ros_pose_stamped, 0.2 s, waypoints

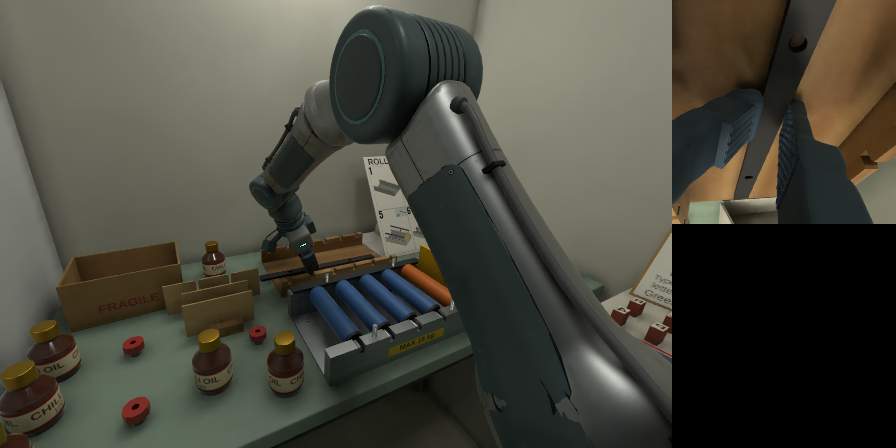R 691 -66 17, 23 -40 -89, 96 -4 26, 17. Base. Camera 60 212 377, 82 -46 -34, -48 -88 3
pose: {position: {x: 0.6906, y: -0.0655, z: 0.0168}, orientation: {x: 0.718, y: 0.654, z: -0.053, w: 0.232}}
gripper: {position: 0.0169}
base: {forward: 0.0000, left: 0.0000, turn_left: 0.000}

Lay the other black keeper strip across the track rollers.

pose: {position: {x: 0.6902, y: -0.0660, z: 0.0215}, orientation: {x: 0.718, y: 0.654, z: -0.054, w: 0.231}}
gripper: {position: 0.0111}
base: {forward: -0.0001, left: 0.0000, turn_left: 0.000}
